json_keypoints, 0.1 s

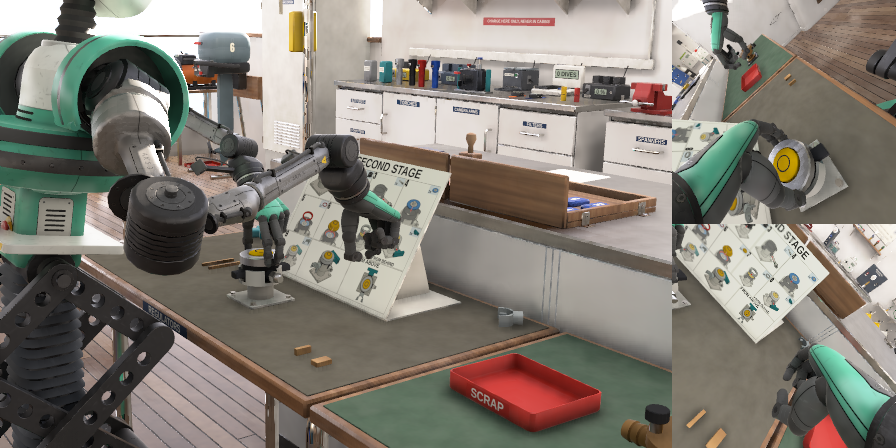R 398 -346 157, -1 -1 -100, 97 26 -2, 5, tips 17 32 106, 18 62 108, 7 43 74, -10 40 66, -21 39 59. L 400 -3 94, 2 1 -100, 0 100 1, 75, tips 16 -1 125, 24 -90 126, 6 -91 125, -10 -43 56, -22 -42 51. Base. Camera -433 -1445 545, 56 80 -23, 82 -57 1
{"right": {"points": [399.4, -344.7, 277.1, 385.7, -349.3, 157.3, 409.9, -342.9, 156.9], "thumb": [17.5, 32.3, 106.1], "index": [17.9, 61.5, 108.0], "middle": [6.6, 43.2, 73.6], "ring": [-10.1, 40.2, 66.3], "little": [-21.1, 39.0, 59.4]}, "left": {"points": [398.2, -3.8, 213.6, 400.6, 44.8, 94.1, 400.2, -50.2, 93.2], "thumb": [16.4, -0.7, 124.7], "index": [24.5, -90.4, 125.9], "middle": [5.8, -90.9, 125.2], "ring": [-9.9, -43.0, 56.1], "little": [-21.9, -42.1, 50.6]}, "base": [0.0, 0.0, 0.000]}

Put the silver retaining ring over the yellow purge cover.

{"right": {"points": [400.3, -344.4, 277.0, 386.5, -349.0, 157.2, 410.7, -342.6, 156.8], "thumb": [17.6, 32.1, 105.9], "index": [17.8, 61.3, 107.9], "middle": [6.5, 43.3, 73.8], "ring": [-10.2, 40.4, 65.6], "little": [-20.8, 38.9, 59.4]}, "left": {"points": [400.1, -3.5, 212.3, 417.8, 34.5, 92.9, 385.9, -39.5, 91.8], "thumb": [13.0, -20.7, 124.7], "index": [23.7, -81.1, 126.4], "middle": [5.4, -81.8, 124.9], "ring": [-10.0, -43.2, 56.1], "little": [-21.6, -42.1, 50.5]}, "base": [0.0, 0.1, 0.000]}
